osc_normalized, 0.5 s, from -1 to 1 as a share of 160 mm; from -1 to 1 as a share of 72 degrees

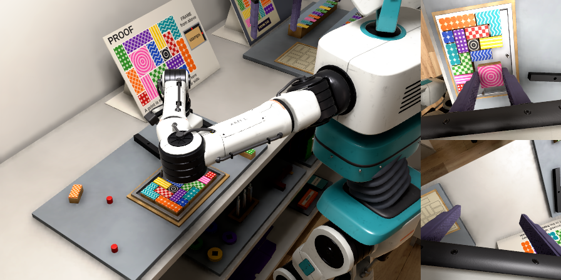R 498 -82 263, 1 1 -100, 26 97 1, 128. L 343 394 80, 0 0 -100, 96 29 0, 48. Base. Camera -518 945 992, 61 -47 -63, -61 -79 0

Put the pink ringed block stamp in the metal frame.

[0.000, 0.000, 0.000, 0.000, 0.000, 0.000, -1.00, -0.001, 0.015, -0.166, 0.000, 0.000, 0.000, 0.42, 0.000, 0.000, 0.000]
